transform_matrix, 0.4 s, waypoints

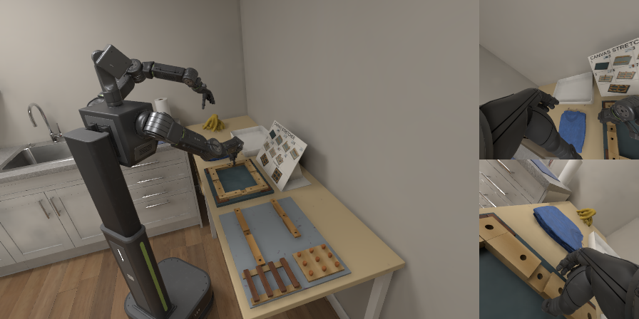R 636 -155 870, 1 1 -100, 67 74 2, 52, tips 13 7 104, 17 71 105, 4 71 106, -10 72 102, -23 74 92. L 551 -90 1277, 0 0 -100, -100 0 0, 81, tips 13 10 103, 18 -89 104, 3 -90 105, -11 -90 102, -24 -88 86. Base. Camera -558 -986 1682, 74 48 -48, 50 -86 -8
right matrix: -0.744 0.668 0.010 0.636 0.668 0.744 0.011 -0.155 0.000 0.015 -1.000 0.870; gripper: 0.052; thumb: 0.013 0.007 0.104; index: 0.017 0.071 0.105; middle: 0.004 0.071 0.106; ring: -0.010 0.072 0.102; little: -0.023 0.074 0.092
left matrix: 0.001 -1.000 -0.003 0.551 -1.000 -0.001 0.002 -0.090 -0.002 0.003 -1.000 1.277; gripper: 0.081; thumb: 0.013 0.010 0.103; index: 0.018 -0.089 0.104; middle: 0.003 -0.090 0.105; ring: -0.011 -0.090 0.102; little: -0.024 -0.088 0.086
base: 0.000 0.000 0.000

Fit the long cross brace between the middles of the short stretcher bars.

right matrix: -0.597 0.802 0.011 0.573 0.802 0.597 0.007 -0.203 -0.001 0.013 -1.000 0.903; thumb: 0.013 0.007 0.105; middle: 0.003 0.071 0.106; little: -0.023 0.074 0.091
left matrix: 0.001 -1.000 -0.001 0.551 -1.000 -0.001 0.002 -0.090 -0.002 0.001 -1.000 1.277
base: 0.000 0.000 0.001
